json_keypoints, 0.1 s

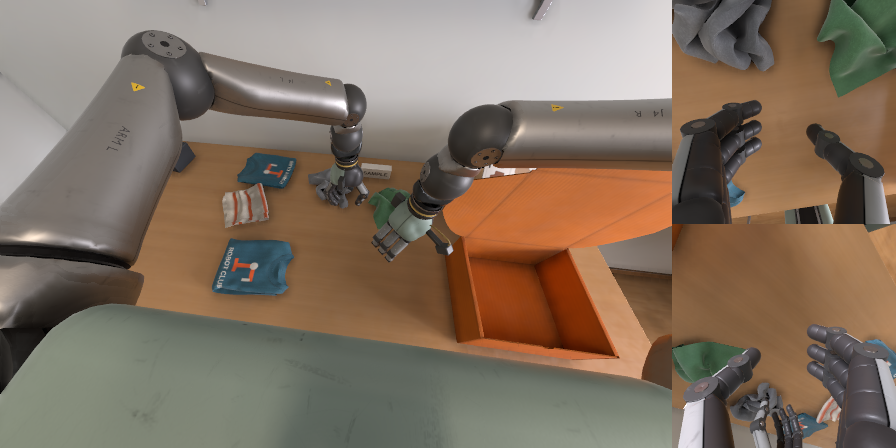R 401 -101 1012, 0 13 -99, -71 69 10, 50, tips 0 -35 145, 23 33 147, 0 33 147, -23 33 147. L 574 30 948, 0 -6 -100, -23 -97 6, 48, tips 0 34 145, 23 -32 147, 0 -32 147, -23 -32 146. Base. Head 7 57. Camera 125 8 1503, 53 7 -84, 13 -99 0
{"right": {"points": [401.4, -117.3, 1131.0, 426.1, -125.3, 1008.8, 376.4, -77.0, 1015.5], "thumb": [0.0, -34.5, 145.0], "index": [23.0, 32.7, 146.6], "middle": [0.0, 32.8, 146.6], "ring": [-23.0, 32.7, 146.7]}, "left": {"points": [574.7, 36.9, 1067.7, 566.7, -3.0, 949.8, 582.2, 63.0, 946.0], "thumb": [0.0, 33.7, 144.8], "index": [23.0, -32.0, 146.8], "middle": [0.0, -32.0, 146.7], "ring": [-23.0, -32.0, 146.5]}, "base": [0.0, 0.0, 0.000], "head": [0.129, 0.999]}

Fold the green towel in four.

{"right": {"points": [401.5, -117.0, 1131.0, 426.3, -125.2, 1008.7, 376.3, -76.6, 1015.4], "thumb": [0.0, -34.3, 145.1], "index": [23.0, 33.0, 146.7], "middle": [0.0, 33.1, 146.6], "ring": [-23.0, 33.0, 146.7]}, "left": {"points": [578.7, -4.9, 1051.9, 569.2, -41.2, 933.2, 588.3, 22.3, 930.8], "thumb": [0.0, 33.1, 144.8], "index": [23.0, -31.0, 146.8], "middle": [0.0, -31.2, 146.7], "ring": [-23.0, -31.6, 146.5]}, "base": [0.0, -0.1, 0.000], "head": [0.130, 0.998]}
